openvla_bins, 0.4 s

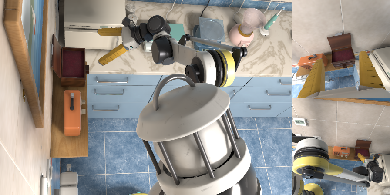R -188 -198 1351, -90 23 36, -8 -92 39, 111. Camera 1376, 19 -40 -89

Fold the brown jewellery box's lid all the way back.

done
